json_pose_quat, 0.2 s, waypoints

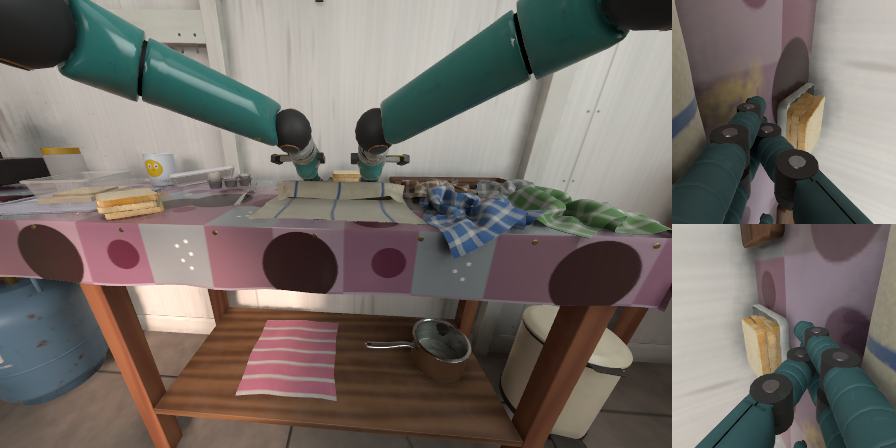R 820 -18 851, 90 0 -44, -44 -2 -90, 0, tips 0 21 144, 12 16 157, -12 14 156. L 819 129 852, 90 -1 -44, 44 -1 90, 0, tips 0 -21 144, 12 -23 158, -12 -14 156. Base. Head 6 20. Camera 187 9 939, 93 9 -34, 10 -100 0
{"right": {"position": [0.820, -0.018, 0.851], "rotation": [0.369, -0.608, 0.594, -0.376], "gripper": 0.000, "thumb": [0.000, 0.021, 0.144], "index": [0.012, 0.016, 0.157], "middle": [-0.012, 0.014, 0.156]}, "left": {"position": [0.819, 0.129, 0.852], "rotation": [0.374, 0.606, 0.596, 0.371], "gripper": 0.000, "thumb": [0.000, -0.021, 0.144], "index": [0.012, -0.023, 0.158], "middle": [-0.012, -0.014, 0.156]}, "base": [0.000, 0.000, 0.000], "head": [0.098, 0.352]}

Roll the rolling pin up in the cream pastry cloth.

{"right": {"position": [0.811, -0.018, 0.852], "rotation": [0.370, -0.607, 0.594, -0.377], "thumb": [0.000, 0.038, 0.132], "index": [0.012, -0.009, 0.150], "middle": [-0.012, 0.007, 0.155]}, "left": {"position": [0.811, 0.128, 0.852], "rotation": [0.374, 0.606, 0.595, 0.372], "thumb": [0.000, -0.035, 0.135], "index": [0.012, -0.012, 0.156], "middle": [-0.012, 0.018, 0.145]}, "head": [0.100, 0.351]}
